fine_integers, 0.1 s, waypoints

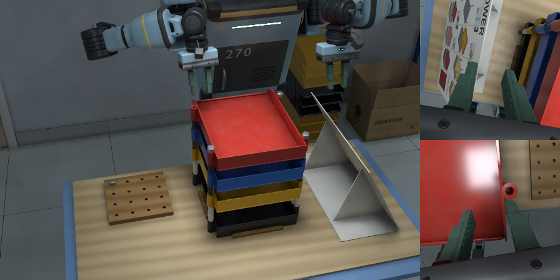R 380 -248 363, 26 3 -97, 11 -99 0, 37. L 525 121 418, 26 1 -97, 0 -100 -1, 30. Base. Camera 1754 -544 1240, -78 18 -60, 23 97 0
37970,-24815,36288,-30973,-1677,-4092,3729,52483,12089,41774,-31039,-38,-4086,2974,0,0,0

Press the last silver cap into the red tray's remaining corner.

37296,-32486,34273,-31014,-1369,-4105,3729,52505,12041,41793,-31125,161,-4115,2974,-2,64,-1
